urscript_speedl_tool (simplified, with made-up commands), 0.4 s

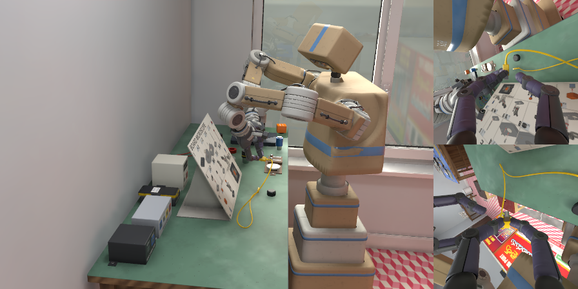R 167 598 1606, 18 62 -76, 30 71 64, 5, tips 0 -9 144, 0 13 145. L 153 563 1563, 44 70 56, -30 70 -65, 34, tips 0 26 146, 0 -24 147. Base. Camera 785, 0 33 95, 100 -1 0

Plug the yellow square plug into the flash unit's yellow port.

right: speedl(in_tool([0.000, 0.000, 0.000, 0.00, 0.00, 0.00]), a=5)
right: rq_move(255)
right: set_thumb([0.000, 0.000, 0.000])
right: set_index([0.000, 0.000, 0.000])
left: speedl(in_tool([-0.001, 0.002, 0.066, -0.10, -0.07, -0.04]), a=5)
left: rq_move(191)
left: set_thumb([0.000, 0.000, 0.000])
left: set_index([0.000, 0.003, 0.000])
set_base([0.000, 0.000, 0.000])
